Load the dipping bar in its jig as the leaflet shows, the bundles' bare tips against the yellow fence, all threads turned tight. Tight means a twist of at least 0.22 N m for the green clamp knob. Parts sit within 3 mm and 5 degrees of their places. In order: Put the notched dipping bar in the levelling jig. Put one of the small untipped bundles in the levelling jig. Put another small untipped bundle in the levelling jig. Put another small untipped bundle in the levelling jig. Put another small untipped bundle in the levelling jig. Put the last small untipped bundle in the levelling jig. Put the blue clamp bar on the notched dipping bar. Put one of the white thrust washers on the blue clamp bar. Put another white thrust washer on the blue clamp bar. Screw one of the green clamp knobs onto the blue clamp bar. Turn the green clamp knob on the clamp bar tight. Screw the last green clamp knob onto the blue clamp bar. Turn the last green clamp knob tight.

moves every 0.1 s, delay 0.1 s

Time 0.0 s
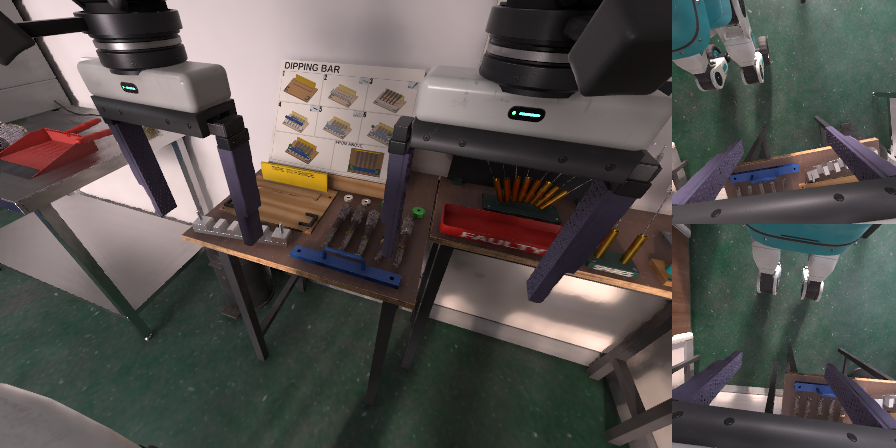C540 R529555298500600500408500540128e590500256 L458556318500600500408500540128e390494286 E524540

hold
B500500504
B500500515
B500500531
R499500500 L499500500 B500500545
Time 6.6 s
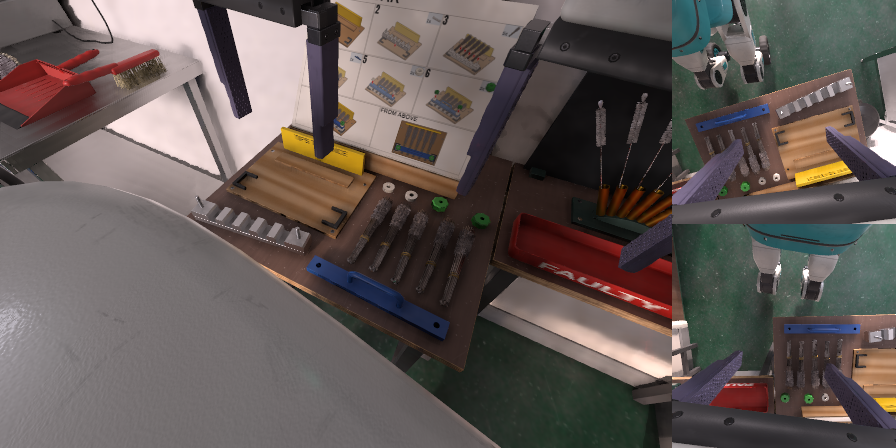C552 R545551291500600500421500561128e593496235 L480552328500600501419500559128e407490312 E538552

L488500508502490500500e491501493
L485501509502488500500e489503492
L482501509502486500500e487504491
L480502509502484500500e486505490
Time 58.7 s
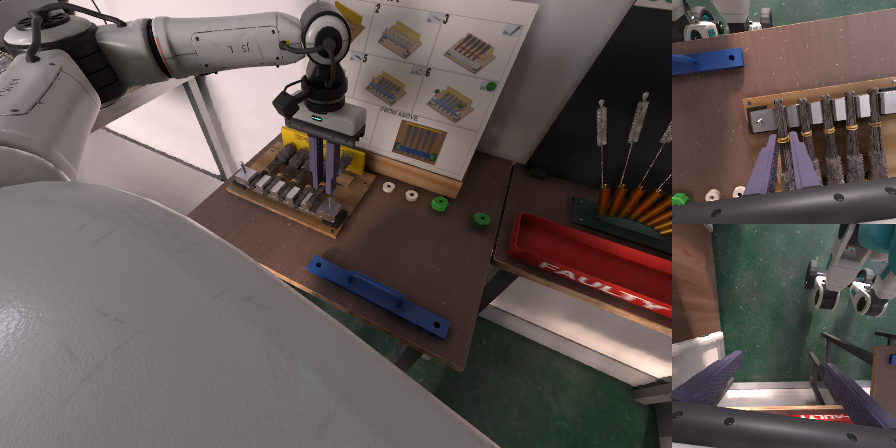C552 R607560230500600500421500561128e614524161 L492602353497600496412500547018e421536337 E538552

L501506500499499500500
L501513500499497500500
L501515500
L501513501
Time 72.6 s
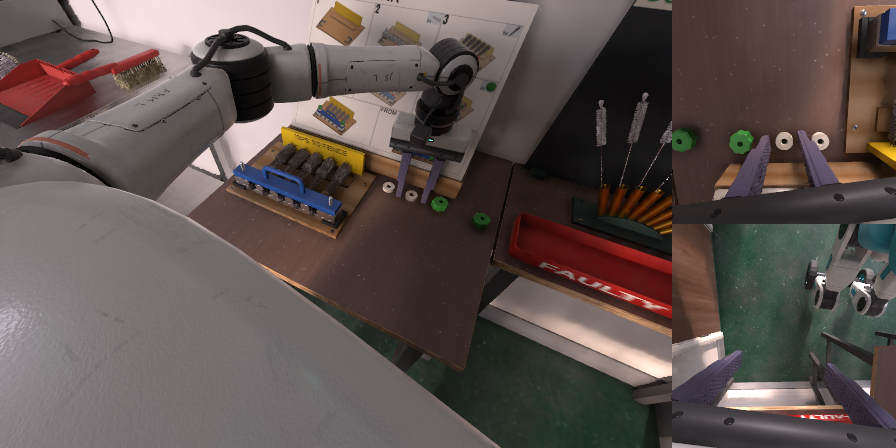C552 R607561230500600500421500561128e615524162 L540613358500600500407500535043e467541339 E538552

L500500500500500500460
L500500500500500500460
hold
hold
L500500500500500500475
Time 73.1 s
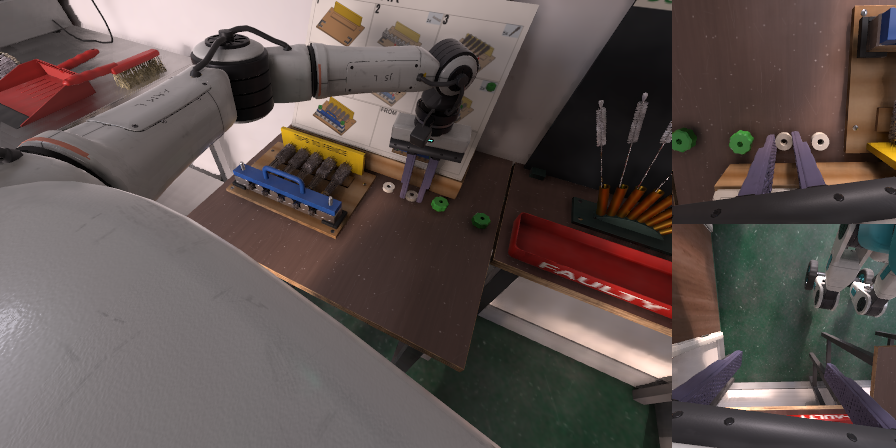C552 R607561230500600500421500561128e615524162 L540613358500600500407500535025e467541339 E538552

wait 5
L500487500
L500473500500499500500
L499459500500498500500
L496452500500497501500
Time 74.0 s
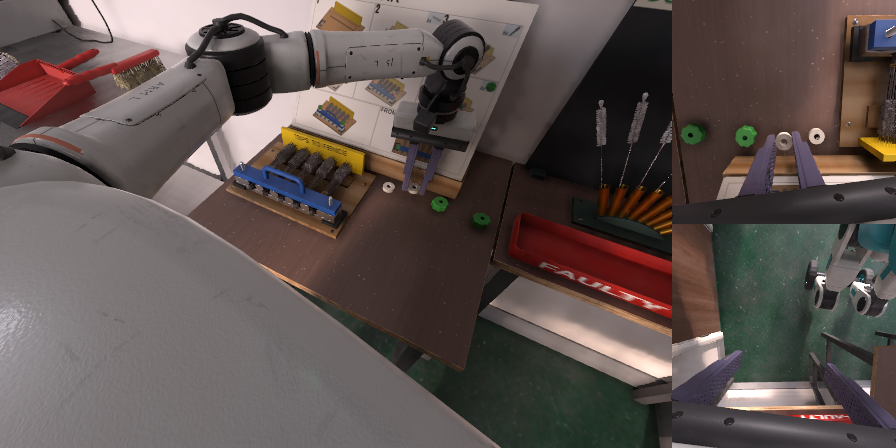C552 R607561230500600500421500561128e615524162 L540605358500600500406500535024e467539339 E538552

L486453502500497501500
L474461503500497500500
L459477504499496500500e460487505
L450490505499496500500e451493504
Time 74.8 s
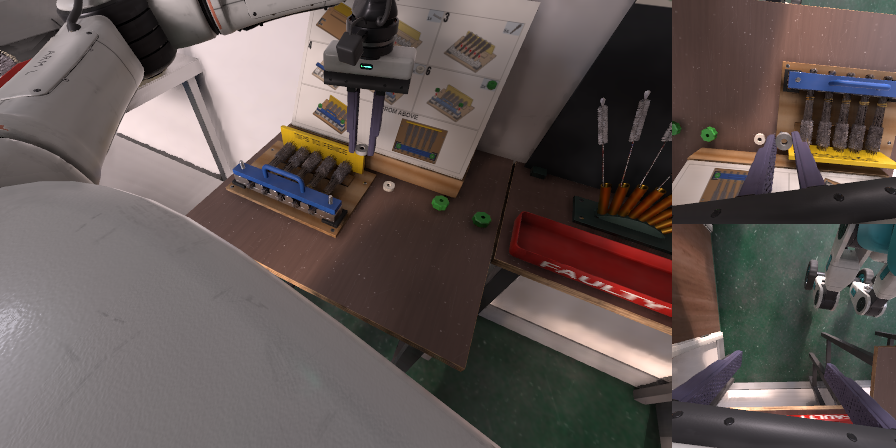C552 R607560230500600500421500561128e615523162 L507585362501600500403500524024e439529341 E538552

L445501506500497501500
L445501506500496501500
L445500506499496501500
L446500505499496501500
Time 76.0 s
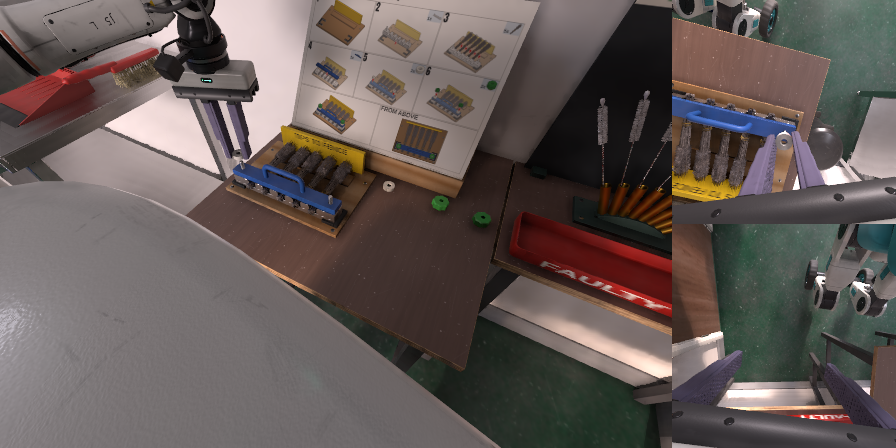C552 R607560230500600500421500561128e615523162 L448593368500600500400500510024e392534318 E538552

hold
hold
hold
L501502500
L501504501501500499500
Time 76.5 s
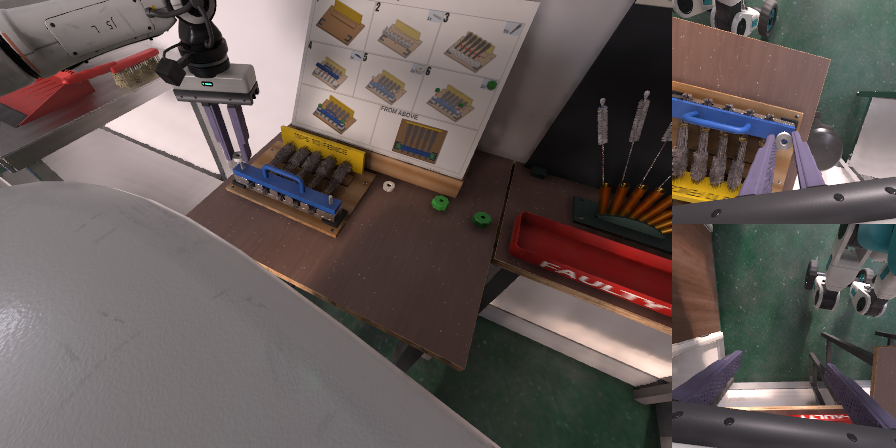C552 R607560230500600500421500561128e615523162 L448594368499600500400499510024e392534318 E538552

L500505501
L499505500
L500505500
L500505500
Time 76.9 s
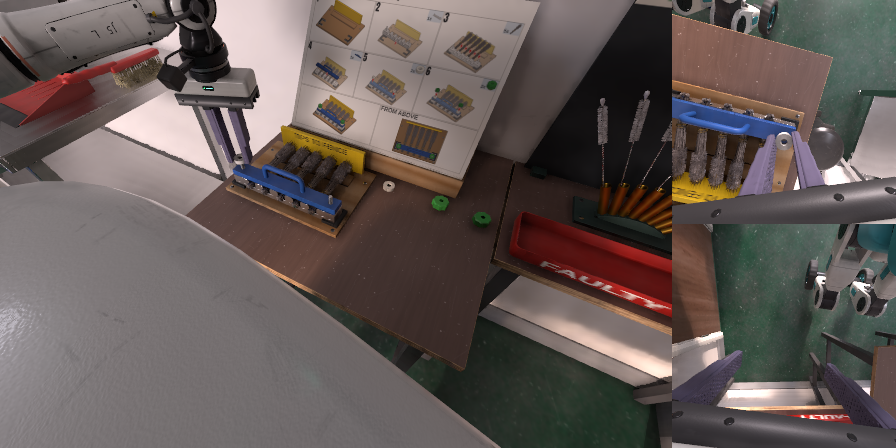C552 R607560230500600500421500561128e615523162 L448596368500600501400500510024e392535318 E538552

L500505500
L500505500
L500505500
L500505500
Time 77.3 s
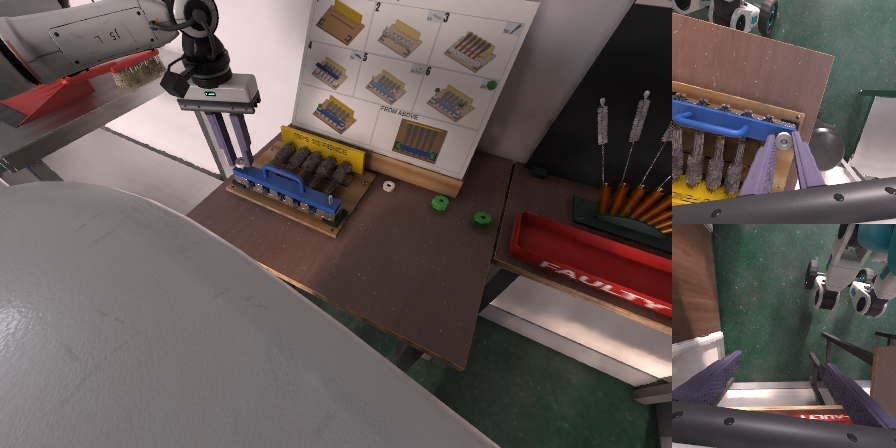C552 R607560230500600500421500561128e615523162 L448598368500600501400500510024e392535317 E538552

L500505500
L500505500
hold
hold
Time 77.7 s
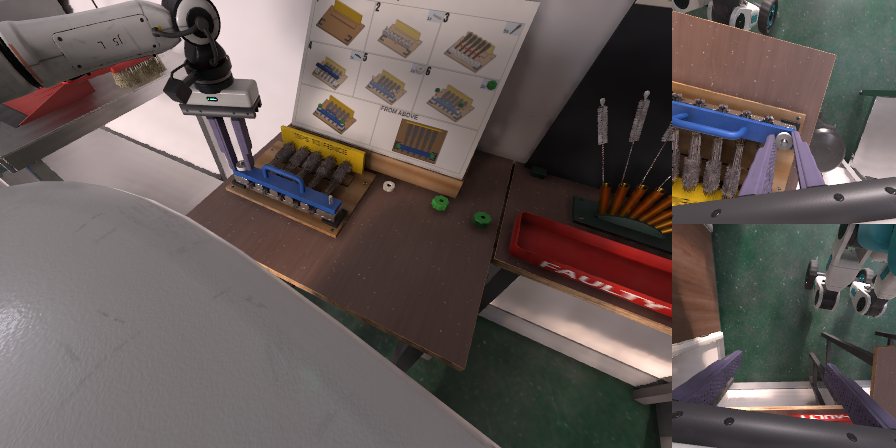C552 R607560230500600500421500561128e615523162 L448600368500600501400500510024e391535317 E538552

L500501500501500500511
hold
hold
hold
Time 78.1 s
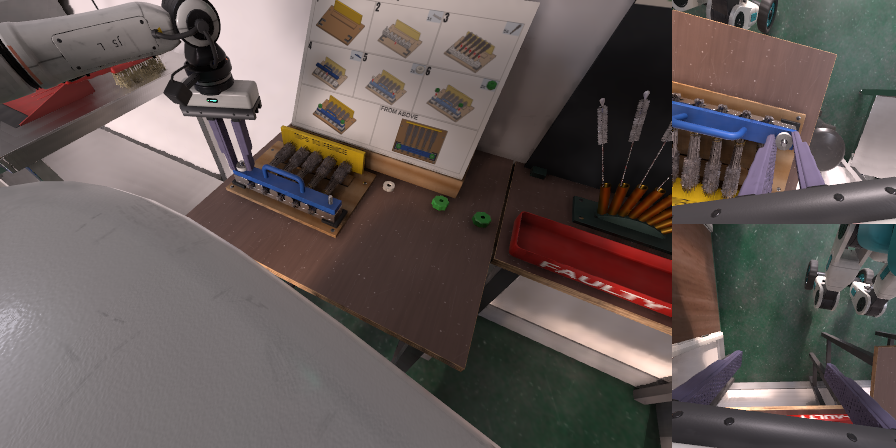C552 R607560230500600500421500561128e615523162 L448600368500600502400500510024e391535317 E538552

L501498500
L505490500
L512482500
L527482499499502500500e517495515
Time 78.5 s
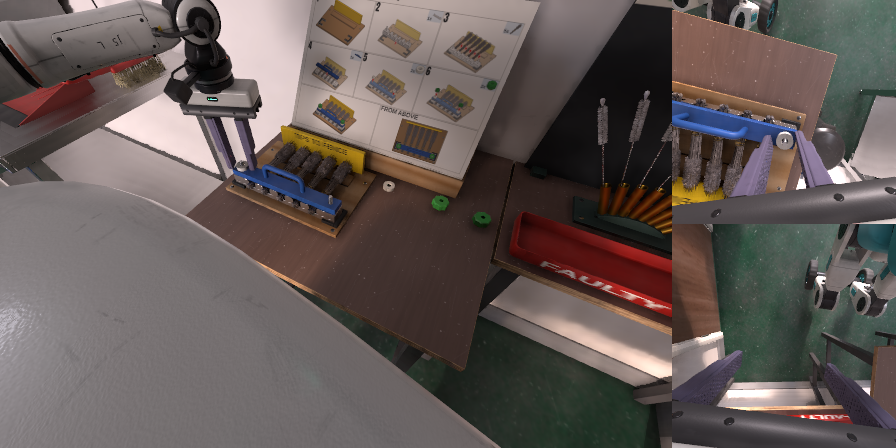C552 R607560230500600500421500561128e615523162 L449599368500600502400500510035e392535318 E538552

L541486498499505500500e525494522
L549493498500506501500e531496524
L552498498500507501503e535497525
L553499499500508500500
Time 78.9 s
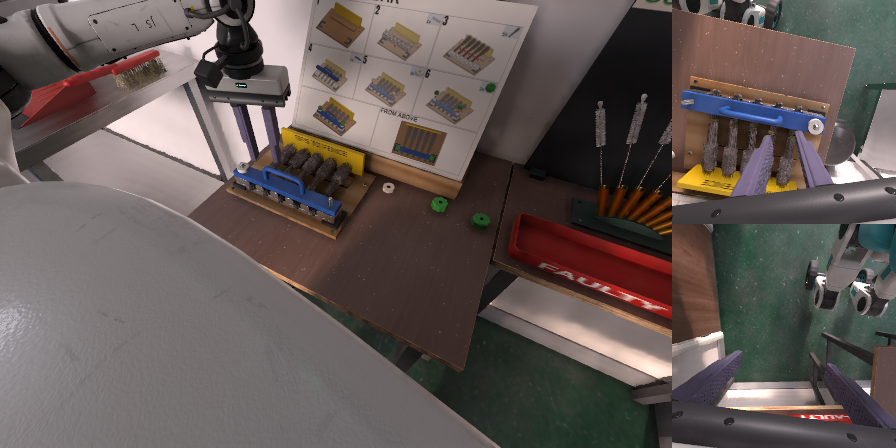C552 R607561230500600500421500561128e615524161 L465594367500600501401500516035e402534326 E538552

L553500498500507499500
L553501498500507499500
L553500498500508500500
L553500498500508500500
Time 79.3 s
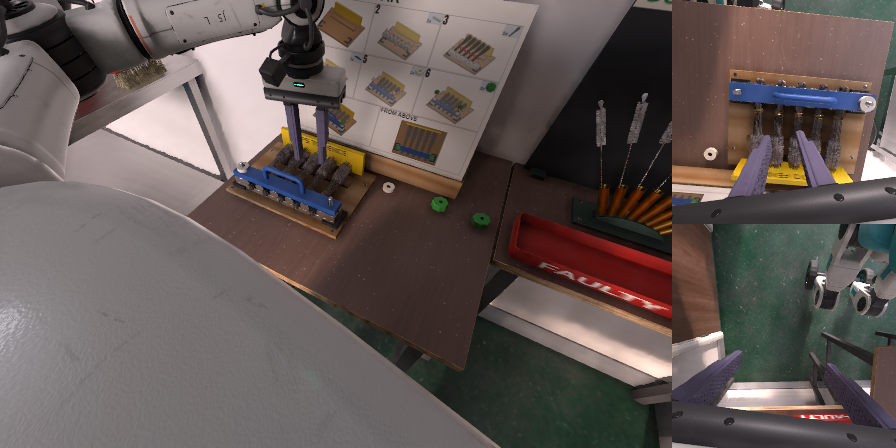C552 R607561230500600500421500561128e615524162 L488594367500600501404500527038e419533336 E538552

L553500498501507499500
L552501499501507499503
L551504499500508499500e548496504
L546512498500507500500e544501501
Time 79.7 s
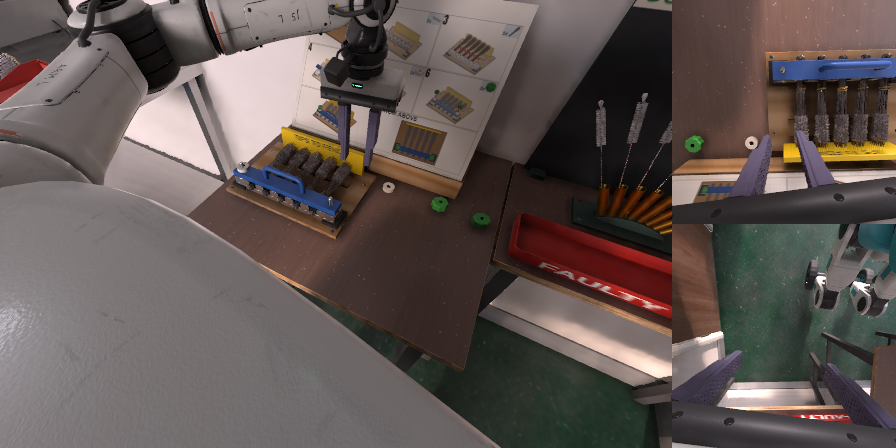C552 R607561230500600500421500561128e615524162 L511594366500600501407499537038e441533341 E538552

L538518499501506499500e535507499
L523523499501504499500
L510522500501503499500
L502513501
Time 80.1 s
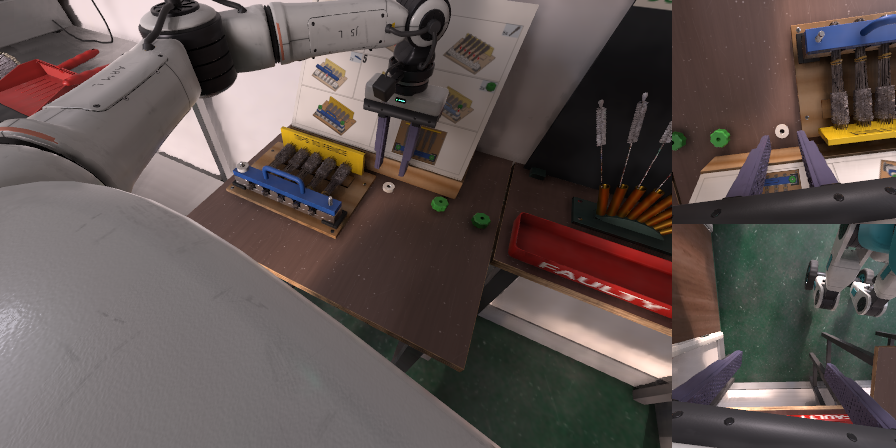C552 R607561230500600500421500561128e614524162 L527601365499600500411499546041e456535341 E538552

L500504501
hold
hold
L500510499499500500500
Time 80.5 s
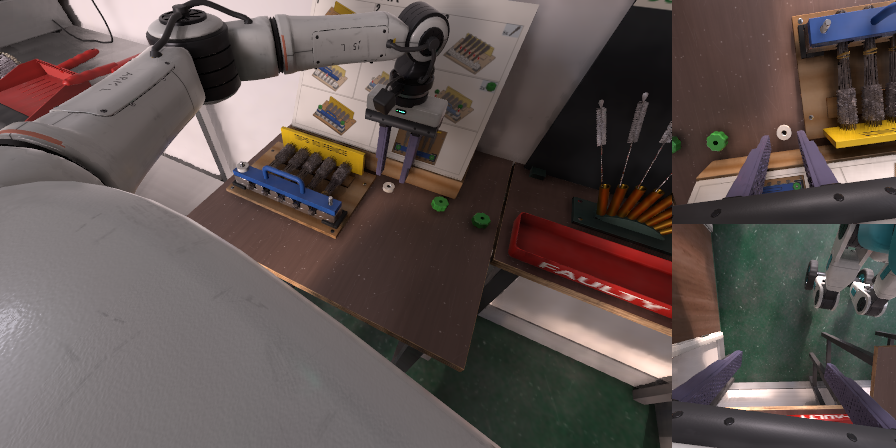C552 R607561230500600500421500561128e614524162 L528604365500600501412500547041e457536341 E538552

L500519499
L500521499
L500516500
L500510500
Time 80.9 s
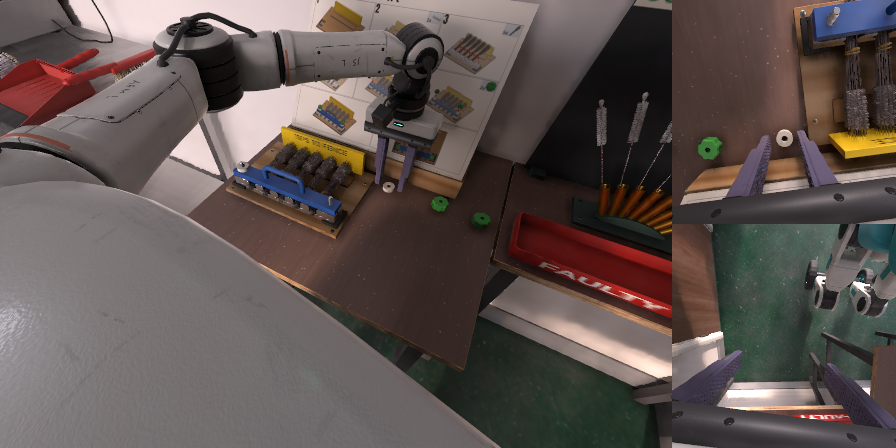C552 R607561230500600500421500561128e615524162 L528611365500600500412500547041e457539341 E538552

L500504500
hold
hold
L499500500500500500460
L500500500500500500460
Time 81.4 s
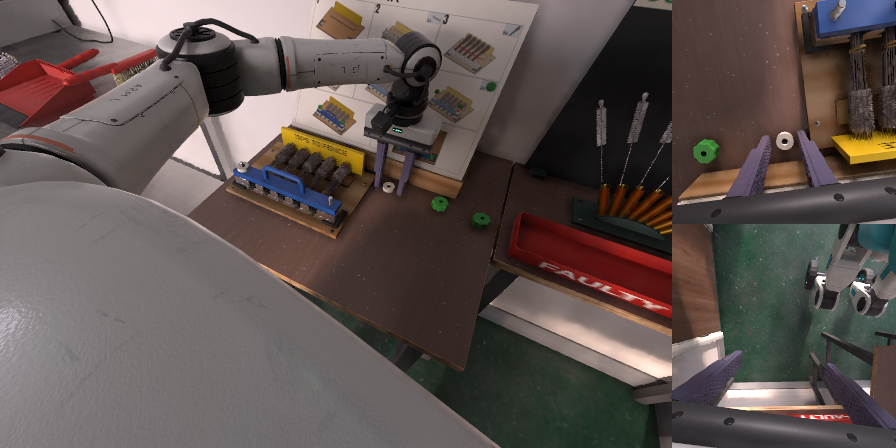C552 R607561230500600500421500561128e615524162 L528613365500600500412500547041e457540341 E538552

L500500500500500500460
L500500500500500500464
hold
hold
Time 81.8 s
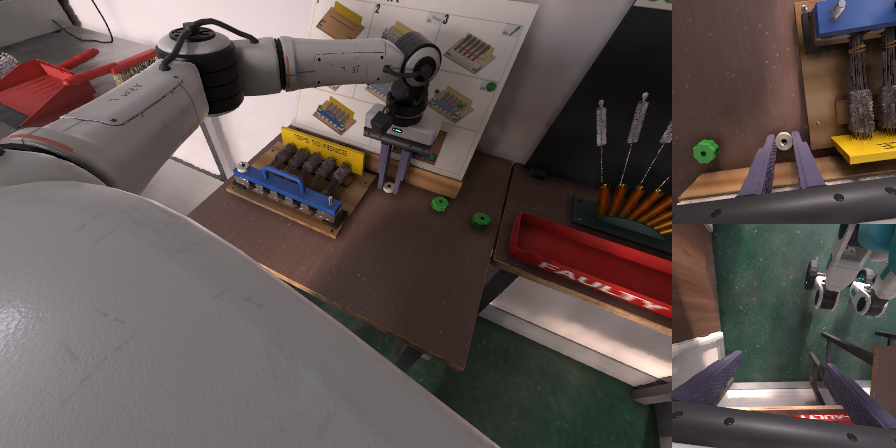C552 R607561230500600500421500561128e615524162 L528613365500600500412500547024e457540341 E538552

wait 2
L500489500
L500476500
L499463500
L497458498499500501500
L491461494
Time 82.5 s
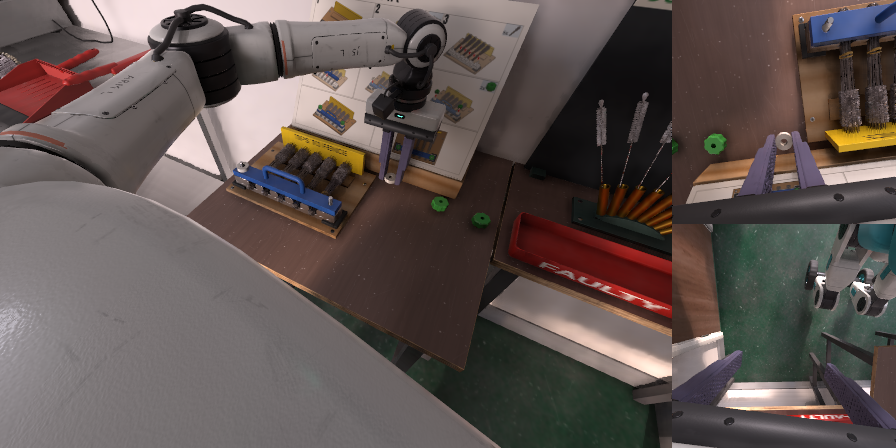C552 R607561230500600500421500561128e615524162 L528604365500600500412500547024e456536341 E538552

L484471489
L475481482
L468490477
L462496474
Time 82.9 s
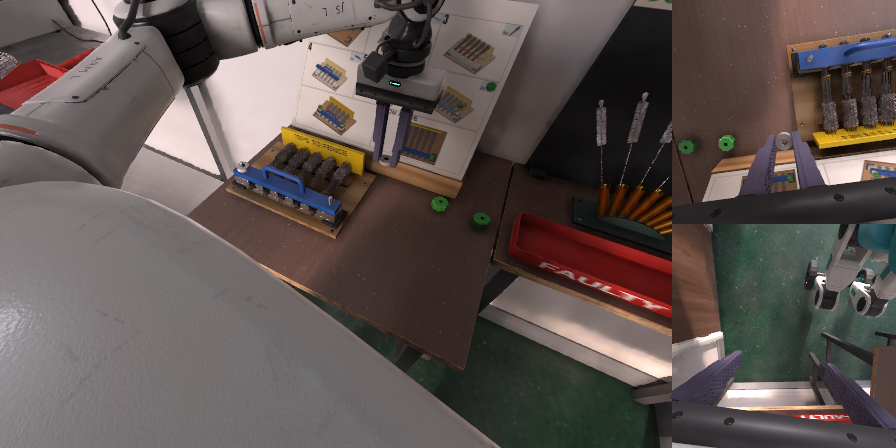C552 R607561230500600500421500561128e614524162 L521590360500600500412500547024e449531341 E538552

L459500471
L458503470e456499492
L461507472
L472511480
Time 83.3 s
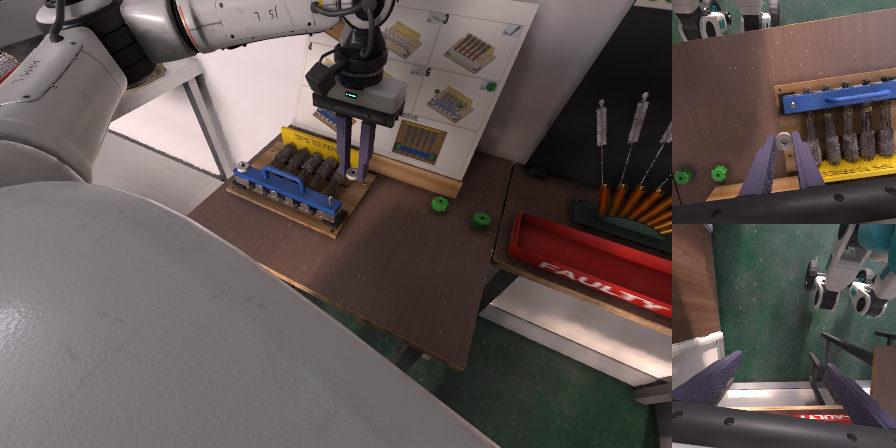C552 R607560230500600500421500561128e615524162 L504589348500600501412500547024e430531339 E538552

L484514489
L494511495
hold
hold
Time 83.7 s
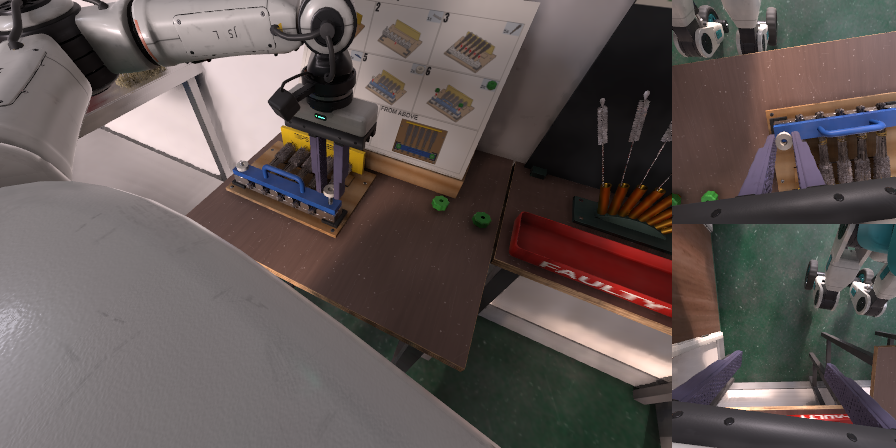C552 R607560230500600500421500561128e615523162 L495594342500600500412500547024e421532337 E538552

L500500500
hold
L500502501
L500504501501500499500
L500506501
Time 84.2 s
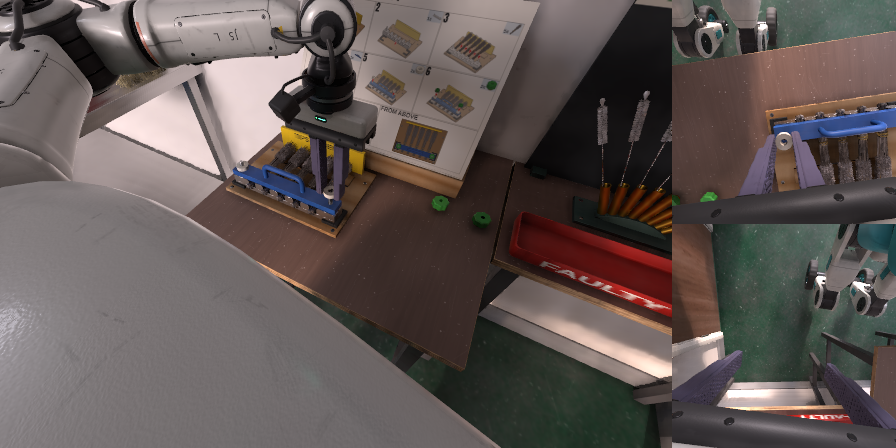C552 R607560230500600500421500561128e615523162 L496594342500600500412500547024e421532337 E538552

L500505500
L500505500
L500505500
L500506500
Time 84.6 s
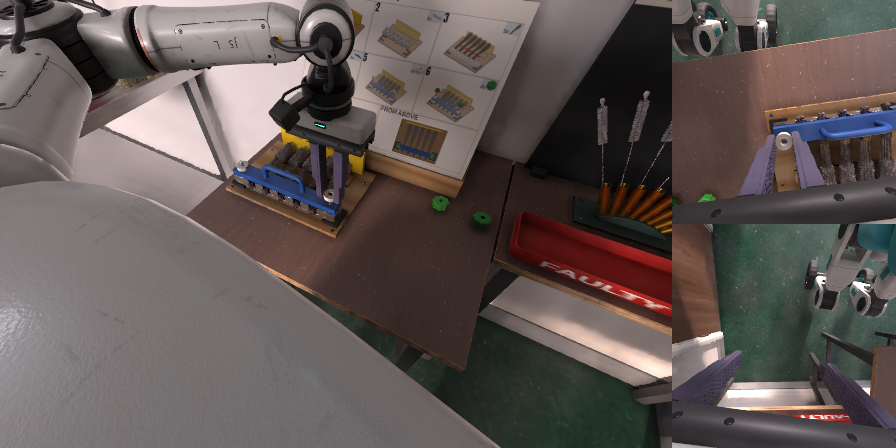C552 R607560230500600500421500561128e615523162 L496597342500600500412500547024e421533337 E538552

L500506500
L500505500
L500505500
L500505500
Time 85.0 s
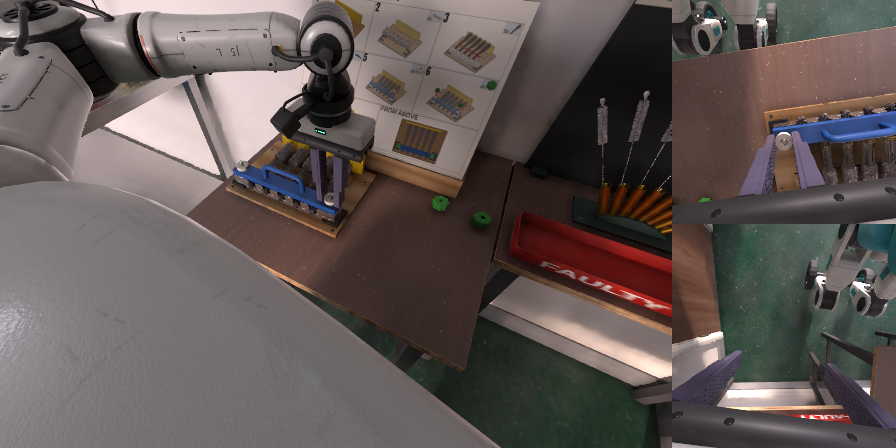C552 R607560230500600500421500561128e615523162 L496599342500600500412500547024e420534337 E538552

L500505500
hold
hold
L500501500500500500511
hold
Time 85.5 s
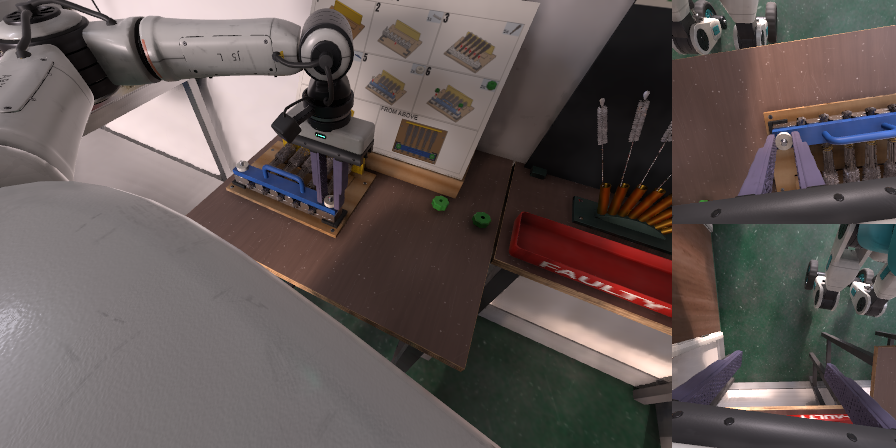C552 R607560230500600500421500561128e615523162 L496600342500600500412500547024e420535337 E538552

hold
hold
L500499500
L504491500
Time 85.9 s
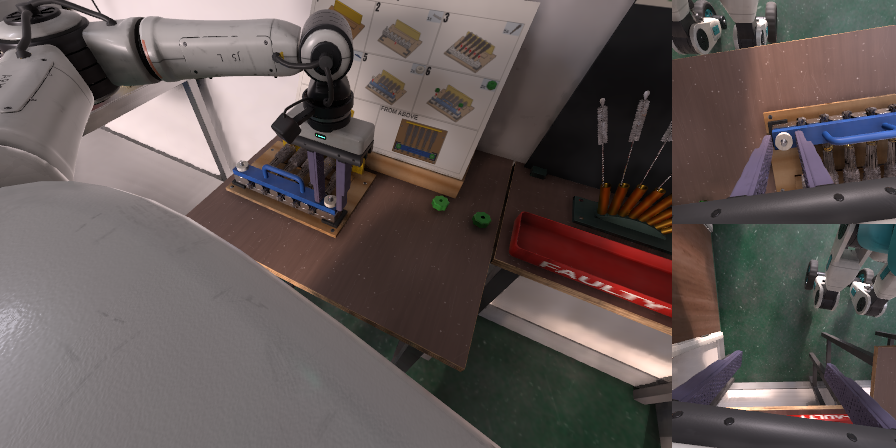C552 R607560230500600500421500561128e615523162 L495601342500600500412500547035e420535337 E538552

L510483500500499500500
L524482499500495500500
L538486498500490500503
L546493498500486501500
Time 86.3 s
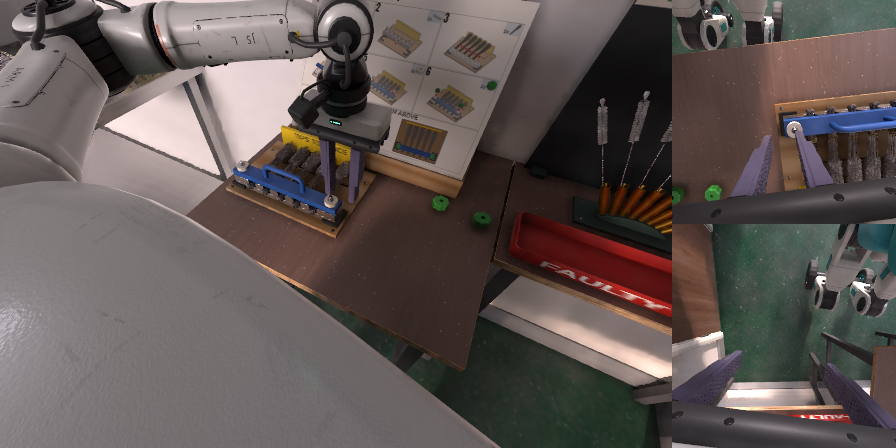C552 R607560230500600500421500561128e615523162 L503594342501600500409500542035e426533338 E538552

L549497498500483500504
L550499498500482500500
L550500498500483500500
L550501498501483499500
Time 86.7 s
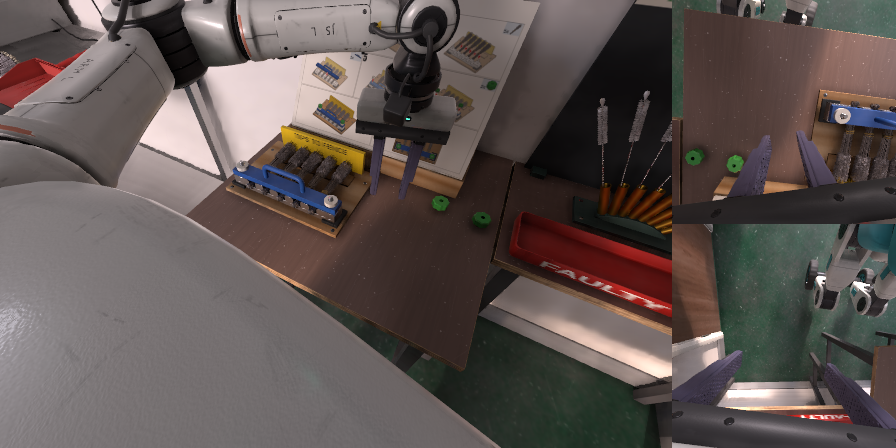C552 R607560230500600500421500561128e615523162 L524593341499600500402499518039e447532341 E538552

L550501498501482499503e546497493
L551500499500482499500e548495489
L551501499500482499500
L550502498501483499500
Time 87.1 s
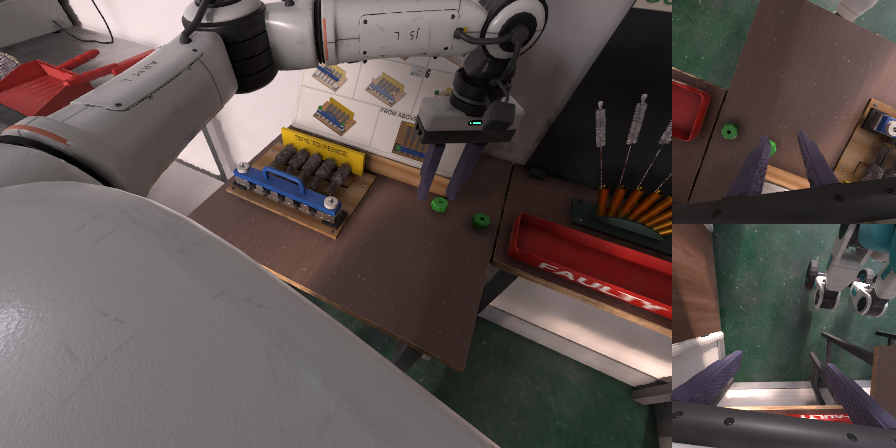C552 R607561230500600500421500561128e615523162 L547594341499600499400499491042e470531338 E538552

L549503498501483499503
L544510499501484499500
L536517500501485499500
L523521501501489499500
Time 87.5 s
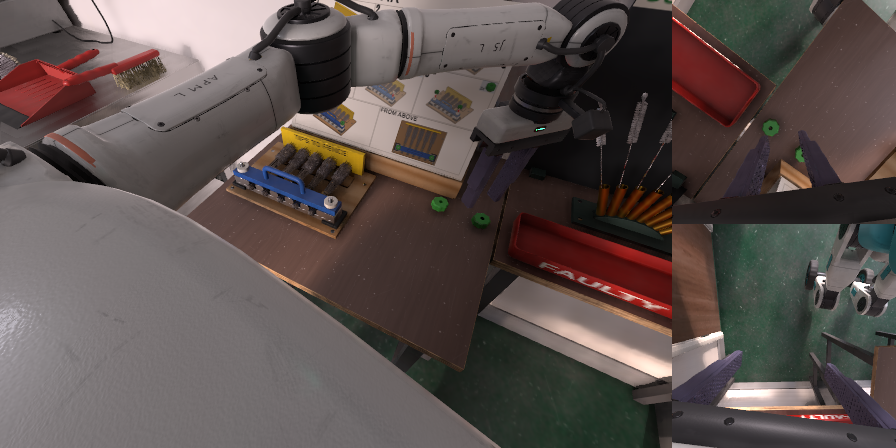C552 R607561230500600500421500561128e614524162 L566597339499600499406499467045e491532328 E538552

L511520501501494499500
L503513502
L501505501
hold
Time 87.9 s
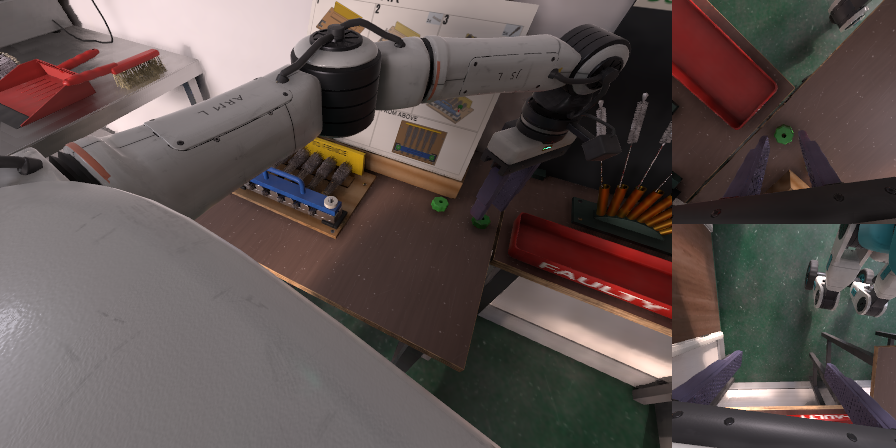C552 R607561230500600500421500561128e615524161 L571604340500600500409499459045e498535323 E538552

hold
L500510501
L500519500500499500500
L500522500
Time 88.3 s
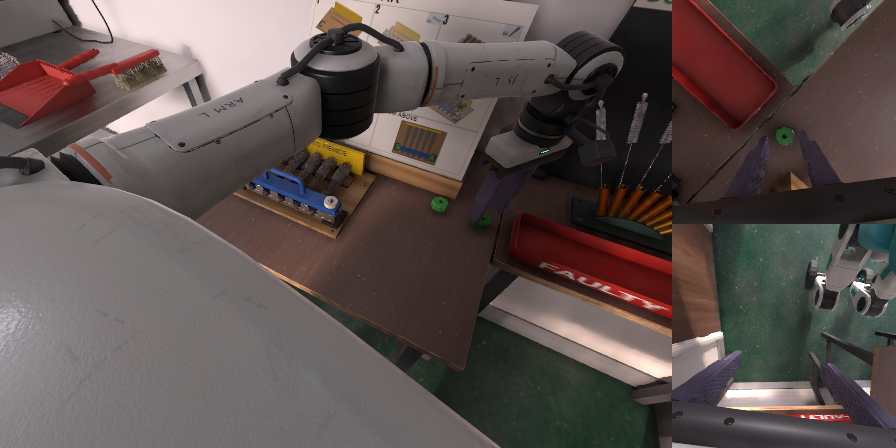C552 R607561230500600500421500561128e615524162 L571606340500600500409500459045e498536323 E538552

L500518500
L500510500
L500504500
hold
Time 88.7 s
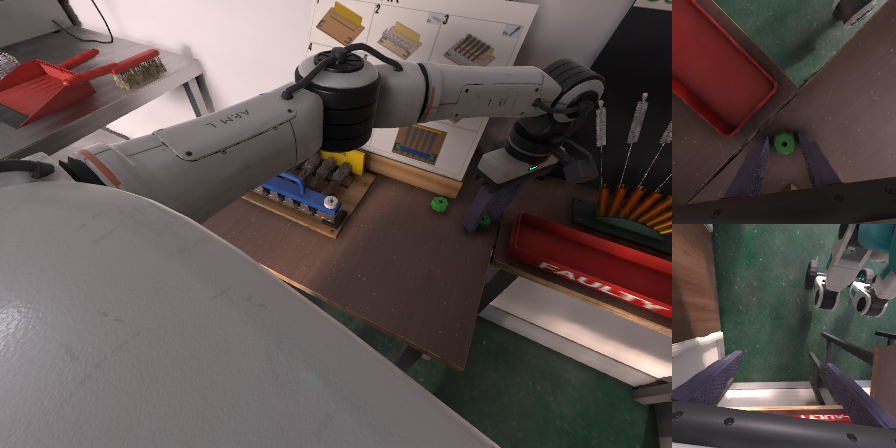C552 R607561230500600500421500561128e614524161 L571613340500600500409500458045e498540323 E538552

L500500500500500500460
L500500500500500500460
L500500500500500500460
hold
L500500500500500500490
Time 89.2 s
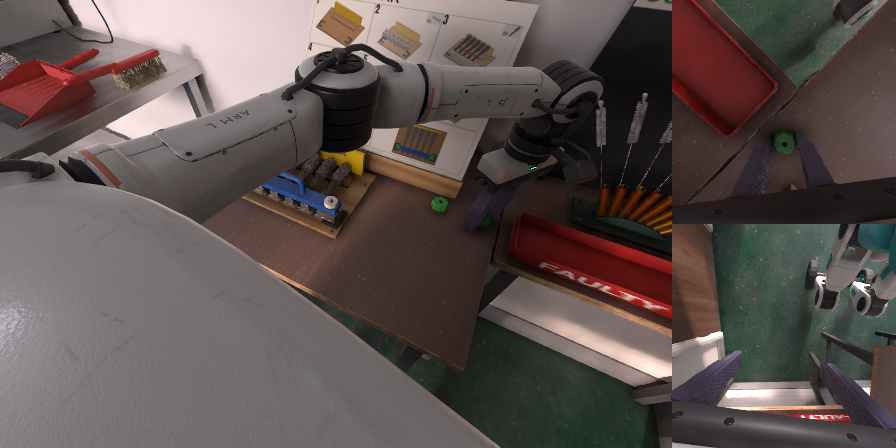C552 R607561230500600500421500561128e615524161 L571613340500600500409500458033e498540323 E538552

L500500500500500500490
L500500500500500500490
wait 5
L500488500
L500474500500498500500
L499460500500492500500
L497452501500487500500
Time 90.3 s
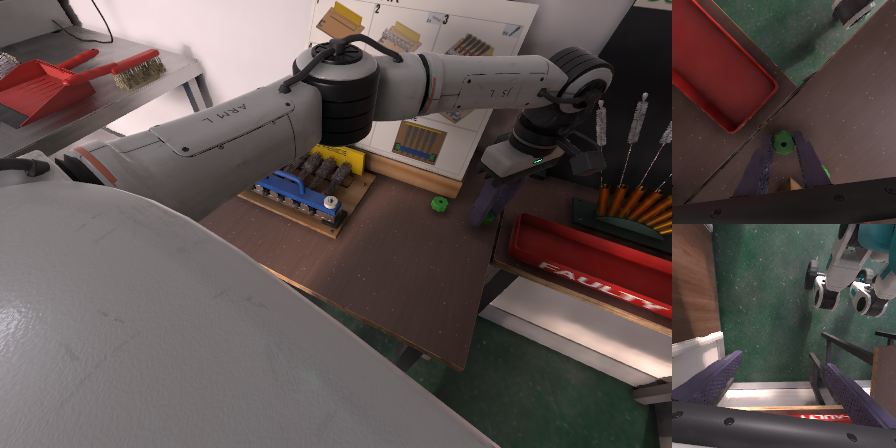C552 R607561230500600500421500561128e614524161 L571607340500600500410500457032e498537323 E538552

L486452503500483500500
L474460506500481500500
L460476509499480500500
L451490511499480501500
